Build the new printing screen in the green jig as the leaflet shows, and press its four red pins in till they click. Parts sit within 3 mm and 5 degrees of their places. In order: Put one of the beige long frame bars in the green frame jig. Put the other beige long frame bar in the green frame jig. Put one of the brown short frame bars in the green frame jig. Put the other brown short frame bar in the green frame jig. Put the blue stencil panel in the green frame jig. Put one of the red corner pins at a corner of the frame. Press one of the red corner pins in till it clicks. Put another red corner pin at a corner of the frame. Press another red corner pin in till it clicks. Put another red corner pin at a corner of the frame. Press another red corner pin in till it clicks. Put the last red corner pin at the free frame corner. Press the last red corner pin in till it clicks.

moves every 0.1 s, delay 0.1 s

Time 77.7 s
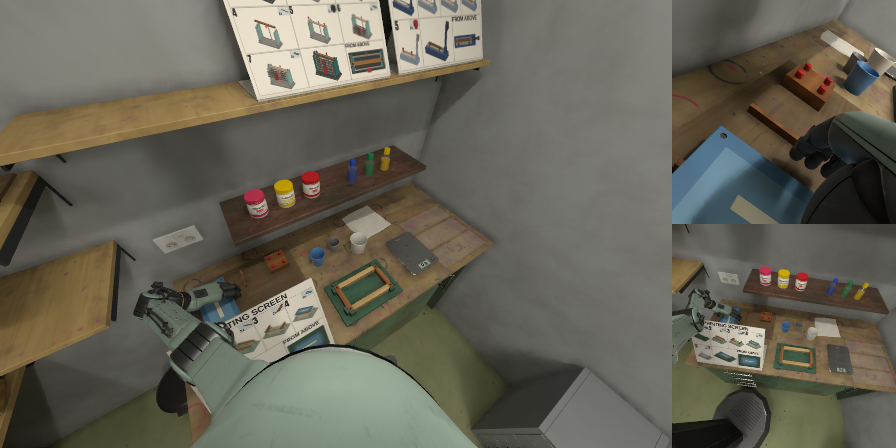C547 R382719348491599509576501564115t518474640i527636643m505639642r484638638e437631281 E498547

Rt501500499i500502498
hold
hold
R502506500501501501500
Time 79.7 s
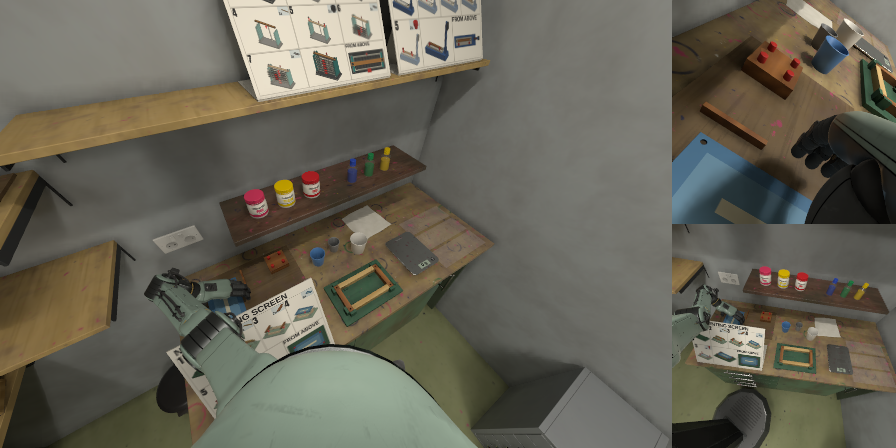C547 R393717348494600497588507547115t519474640i527638641m505638642r484639638e440631286 E498547

R505494490490499497500
R503496494494499498500
hold
R500499500499500500500
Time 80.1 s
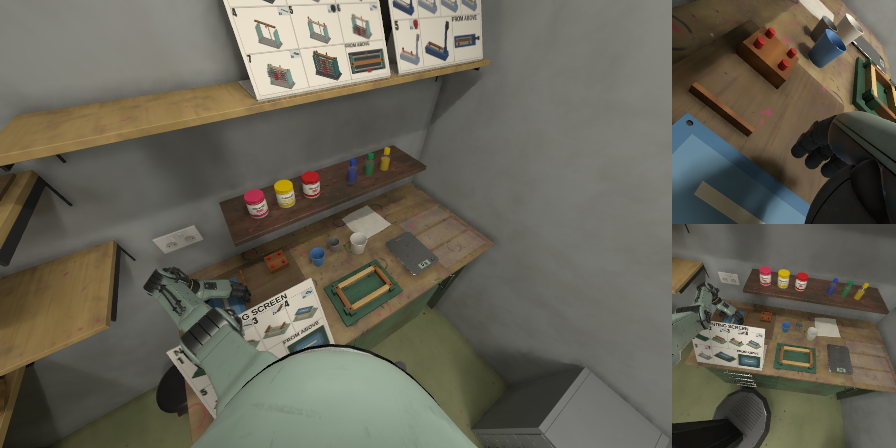C547 R395715344498599486587509548115t519474640i527638641m505638642r484639638e440630288 E498547

hold
R500500500
Rt500501502i499498502m500492502r500499500
Rt500505504i496494504m500458499r500474504
Rt503511506i494490506m501426476r500430489
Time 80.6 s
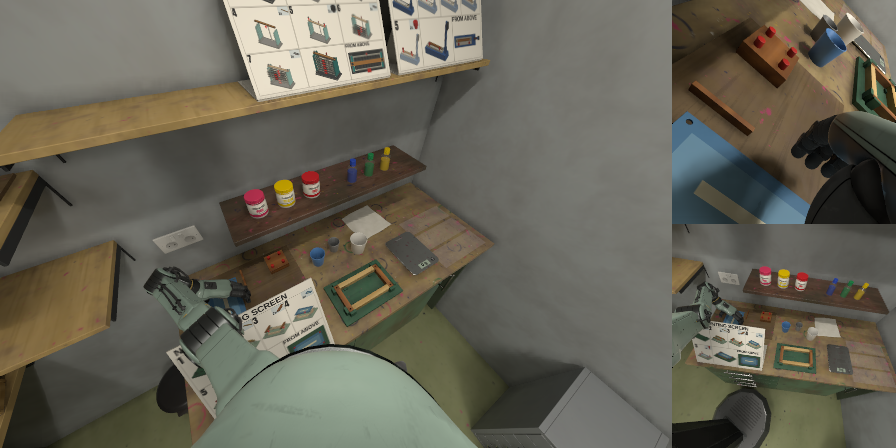C547 R395715344498599485588509547115t519474640i527638641m505638642r484639638e439629288 E498547

Rt502513507i494489506m502427452r502416457
Rt500509504i496492504m503457456r503441444
Rm502485471r503476458
Rm501497489
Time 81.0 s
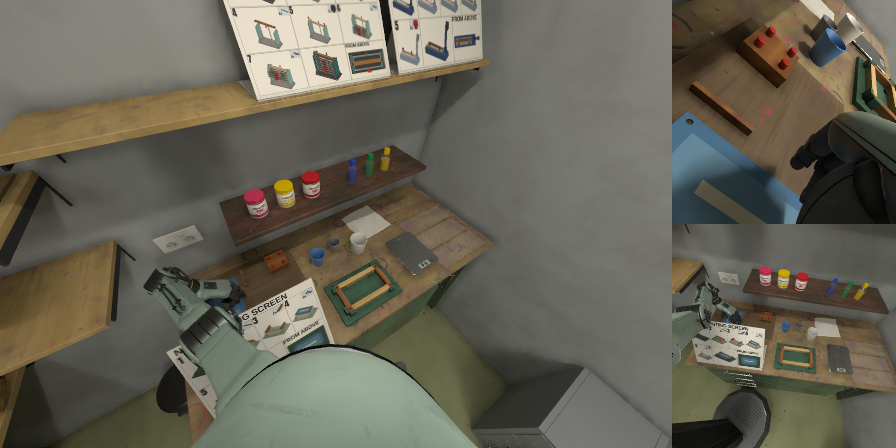C547 R395715344498599485588509547087t521486647i520627648m507556602r485553602e439629288 E498547

Rm500499494r500499492
R501499498499499499500t499507502i500498501r500500493
R506497491494496497500t500510502i500495502r500500495
R510495483488494494500t500513501i500492501
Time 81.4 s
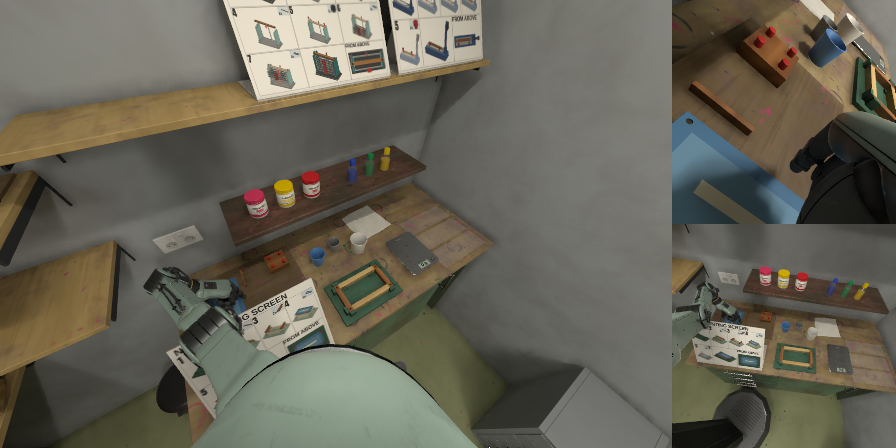C547 R395715343498599485587509548082t520488647i519625648m508553590r486549582e439629288 E498547

R512498474484494492500t500512500i500490501
R511501468484495492500t500509500i500490500
R509504467487498493500t500509500
R508504469490499494500t500510500i500494499
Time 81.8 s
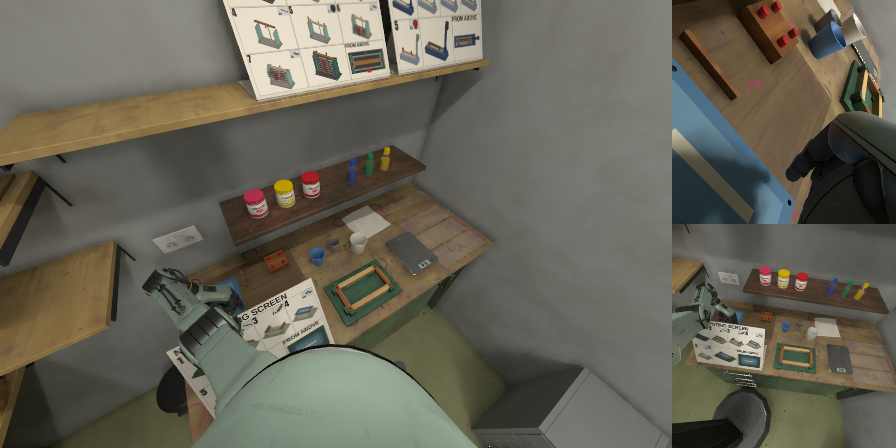C547 R399713334509594468584510553062t520502649i520614651m508553590r487548580e439629287 E498547

R507504473491499495500t500511500i500493500
R507506479493500496500t500510500i500491500
R505507486496500497500t500509500i500489500
R503508492t500509500i500489500
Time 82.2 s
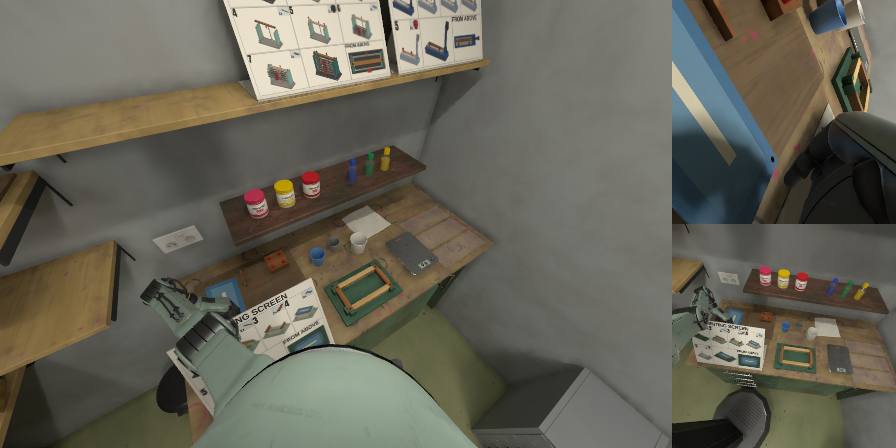C547 R404716320518587454584510553044t520515649i520603650m508553590r487548580e438630285 E498547

R500508497500500500500t500508500i500489500
R500508500501500501500t500502500i500494500
Rt500502500i500495500
R500502500t500501499i500496499m500500499
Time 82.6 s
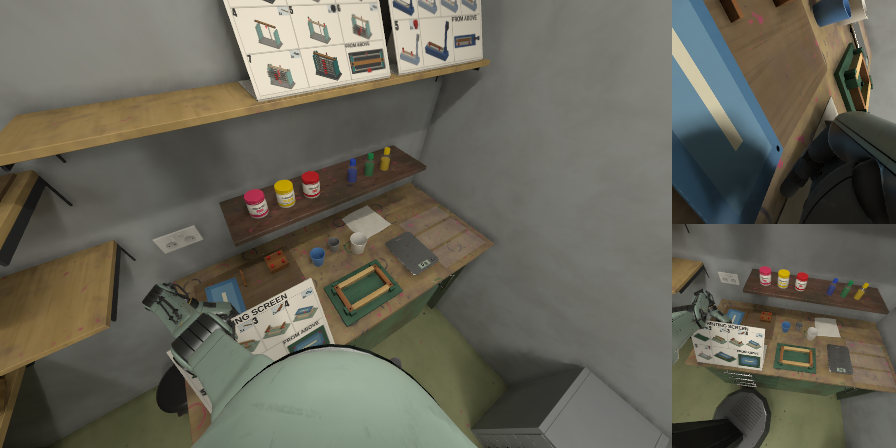C547 R404719318519586453584510553028t520524649i520591650m508553590r487548580e437629285 E498547

R500500500t501513498i502486498m500500497r500500497
Rt500501500i500498500m500500499r500501500
Rt500507499i500493499m500500499r500500499
Rt499494501i498505501m500500502r500500502
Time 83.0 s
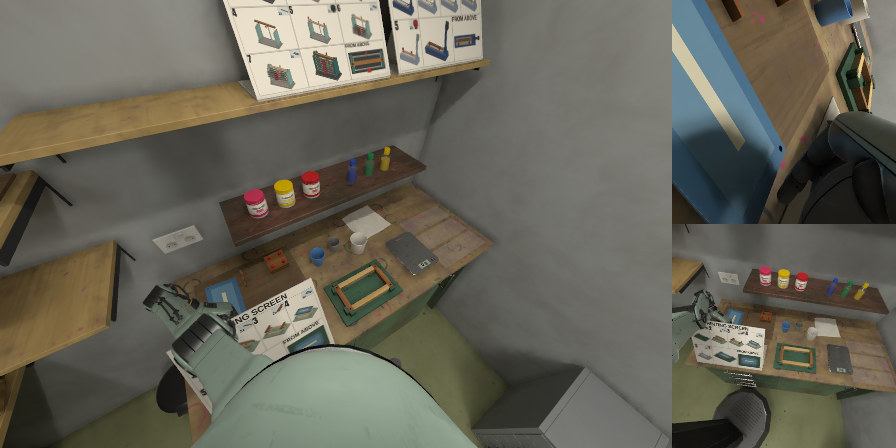C547 R404720318519587454584510553017t520531648i521582649m508552588r487548578e437629285 E498547

R501502502501500501500
R501503505502500501500i499504501r500500501
R499503506503501502500t500498500
R496501507504501502500
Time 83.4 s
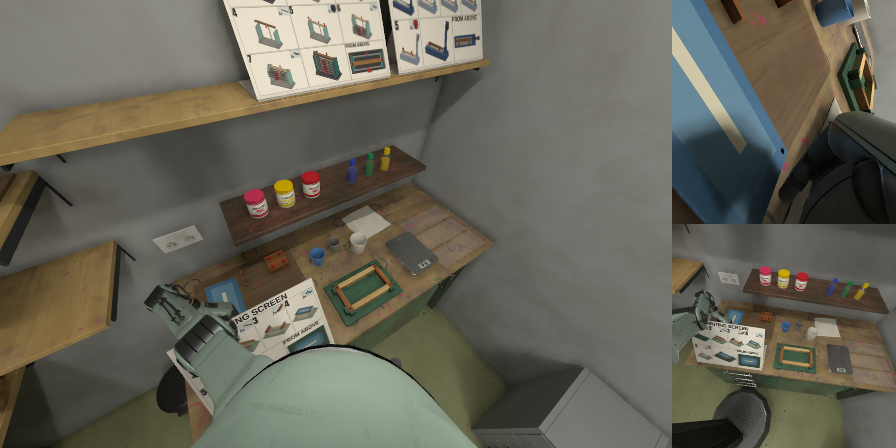C547 R405720319518587455584510553024t519526649i519586650m508552590r487548580e438630285 E498547

R495500509505500503500
R493499512505500504500
R493500514506500504500
R491499516507500504500
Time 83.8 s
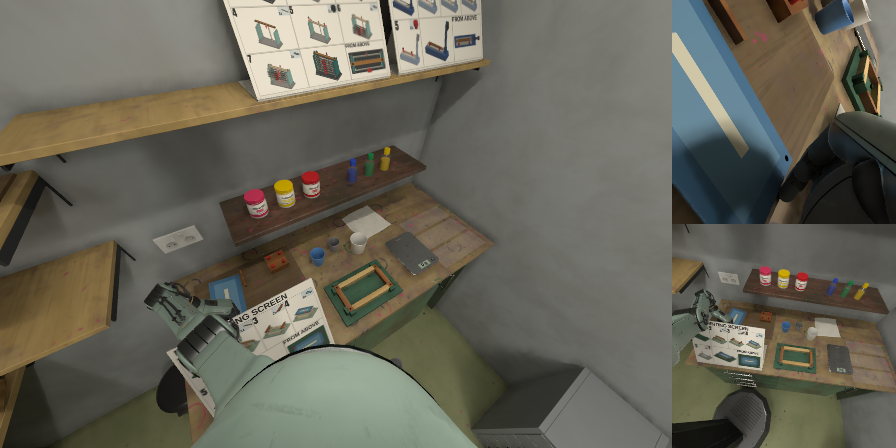C547 R402721323513591461584511553025t519525649i519587650m508552590r487548580e439631285 E498547

R490499516508501504500
R490499516508501505500
R491500514507500505500
R494500511506500504500
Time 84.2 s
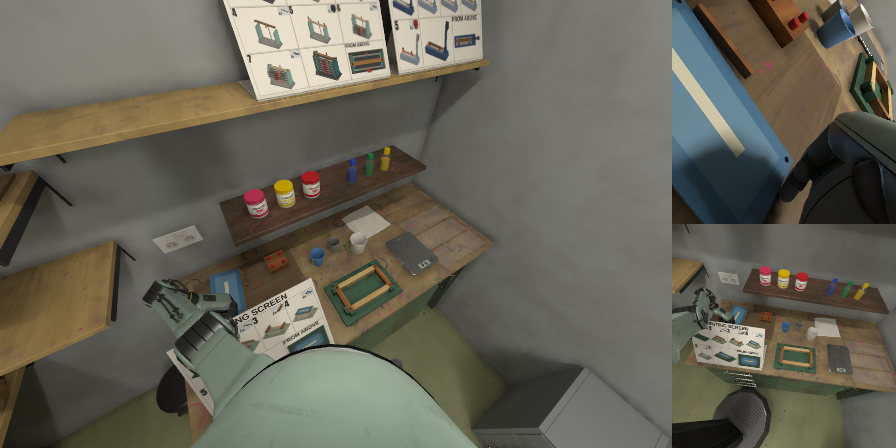C547 R398721330507595471584510553025t519525649i519587650m508552590r487548580e438630285 E498547

R497500507
R499500502
hold
hold
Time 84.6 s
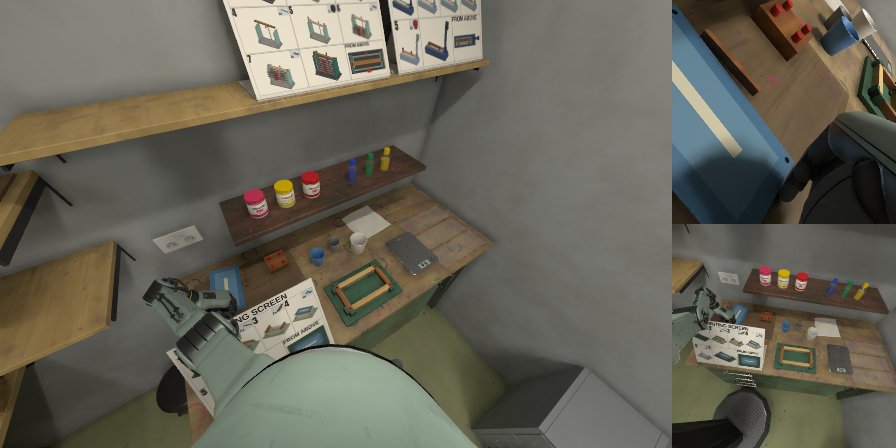C547 R395721334503597476584511554025t519525649i519587650m508552590r487548580e438630285 E498547

R500500500504506501500
R500500499508512501500
R500500498510514501500
R498500498511513501500
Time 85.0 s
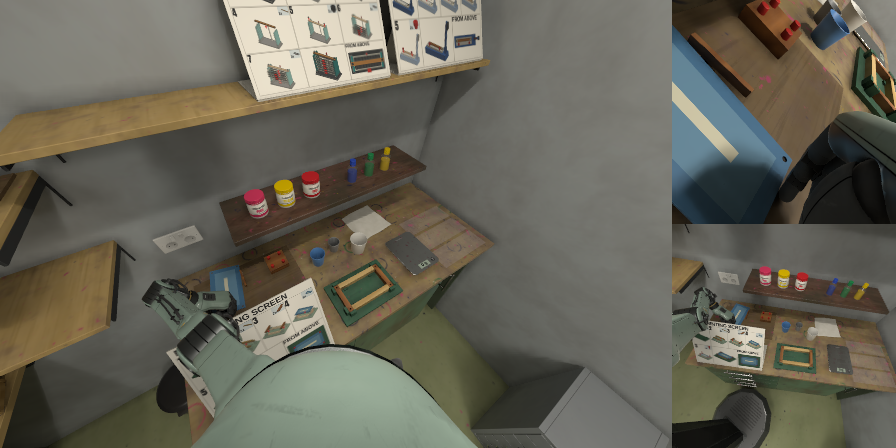C547 R395721334500598481588508547025t519525649i519587650m508552590r487548580e439631285 E498547

R496501497510512501500
R493500497510511502500
R491499498510509503500
R492500498509507503500
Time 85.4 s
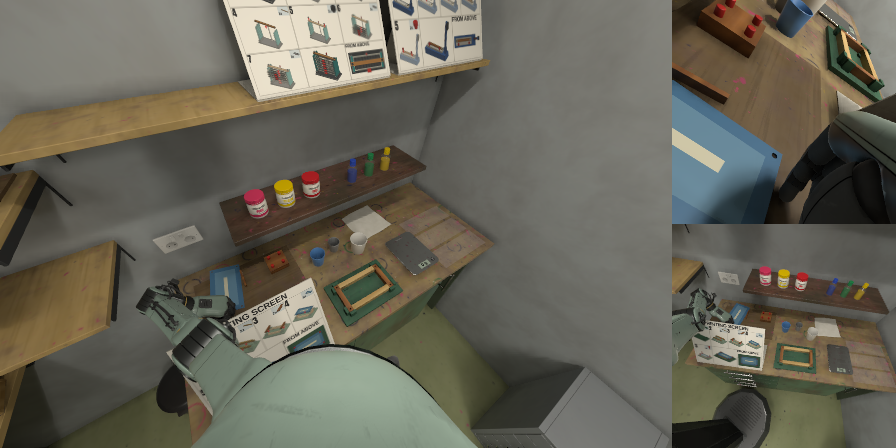C547 R393721334496600498595505530025t519525649i519587650m508552590r487548580e437631282 E498547

R495500499506504502500
R499500499
R501499498498500500500
R501498498496500500500
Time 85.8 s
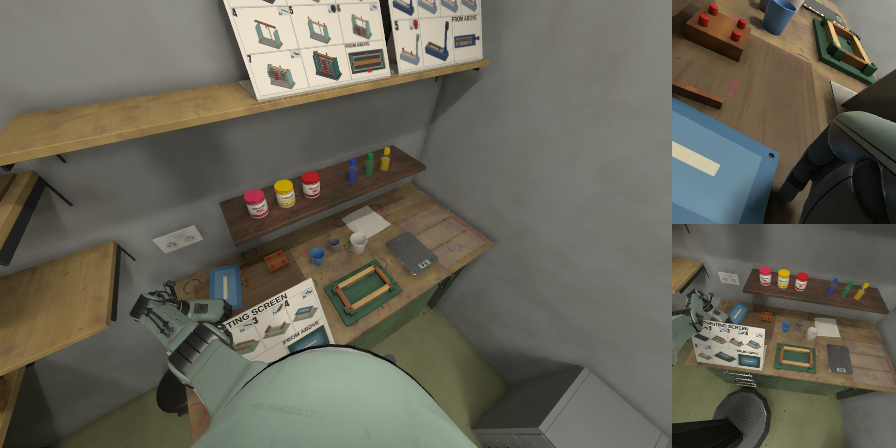C547 R391721334493599507597505524025t519525649i519587650m508552590r487548580e437631280 E498547

R501498499
hold
hold
hold
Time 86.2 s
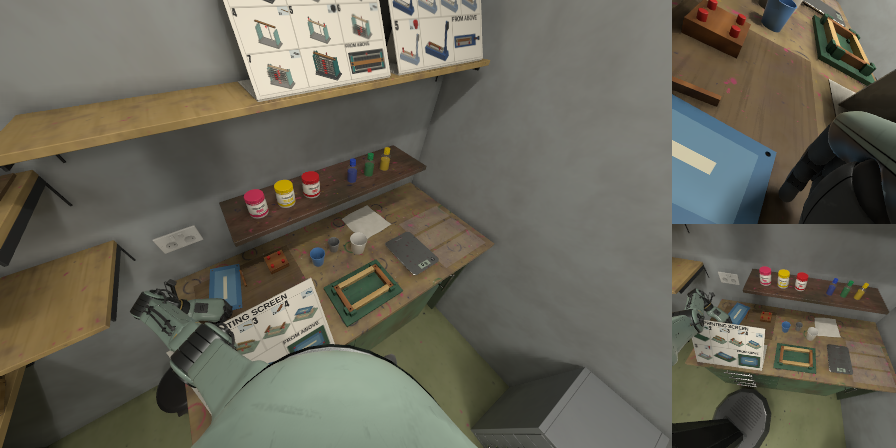C547 R391720333493600504597506524025t519525649i519587650m508552590r487548580e437632280 E498547

R500495500t500497500i500503500
R500490501t500494500i500506500
R499488507501500500500t500491500i500509500
R499488514503499501500t500489500i500511500
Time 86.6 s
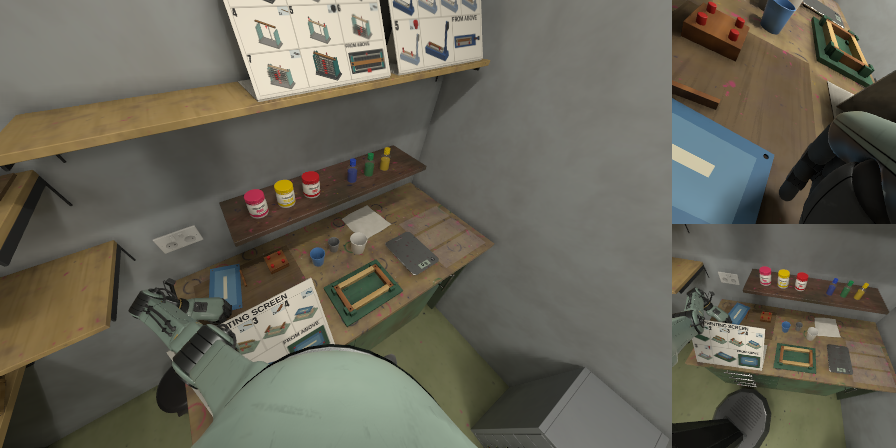C547 R391718333493600504597506524028t519523649i520589650m508552590r487548580e438633280 E498547

R497489522505498503500t500488500i500511500
R497492527507498504500t500488500i500511500
R496495530509498505500t501488500i500511500
R496498530511498506500t501489500i500511500
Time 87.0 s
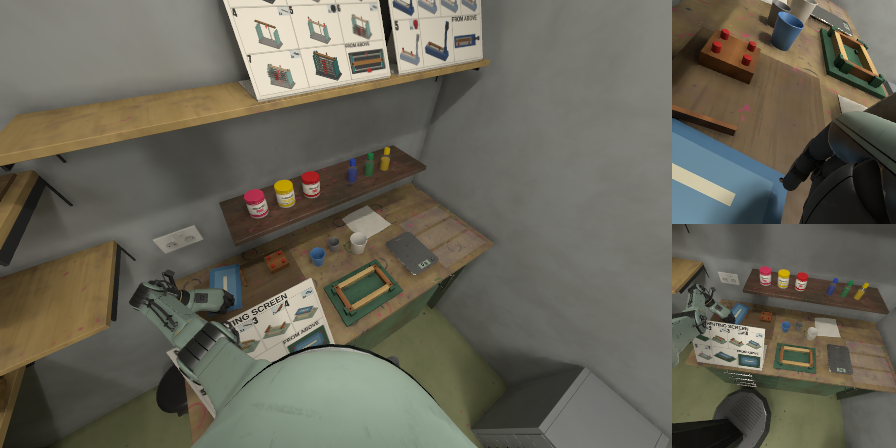C547 R390714340490599509596507526046t519511649i520601650m508552590r487548580e439633282 E498547

R496500530512498506500t500489500i500511500
R496503529512498506500t500490500i500509500
R497505524511498506500t500494500
R498507518509498506500
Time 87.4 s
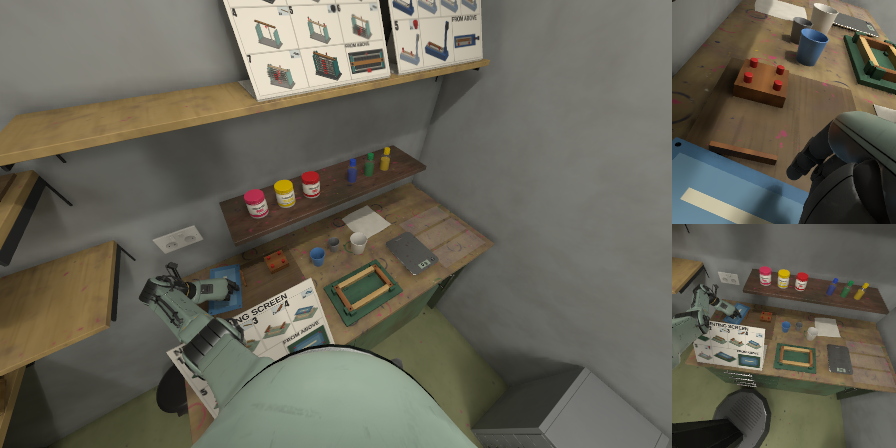C547 R387713356480594526594512531070t519496649i519617650m508552590r487548580e441633284 E498547

R499505509
R500501503502499501500
R500500500
hold
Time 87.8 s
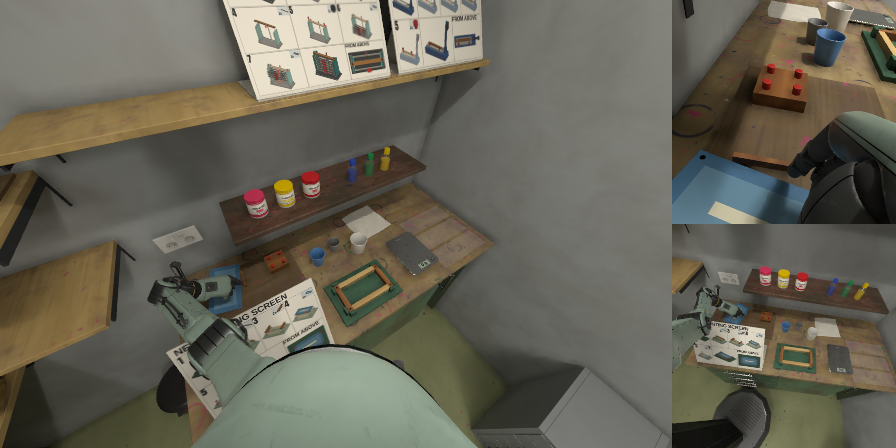C547 R386715361474591533593514534073t520493649i519619650m508552590r487548580e442635284 E498547

R500501499
R499506499
R499511499
R499511500501500500500
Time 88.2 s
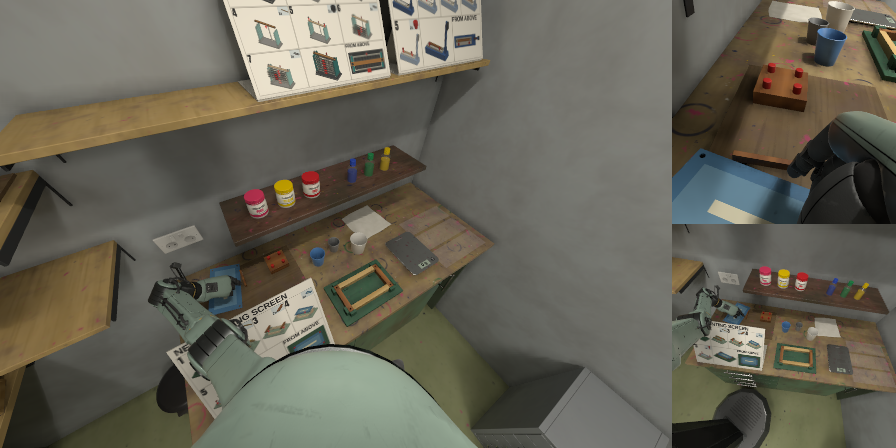C547 R386716361474591533593514535073t520493649i519619650m508552590r487548580e442634284 E498547

R499509500
R499507499
R499505499t500501500i500501499
Rt500506501i500496501m500500499r500500499
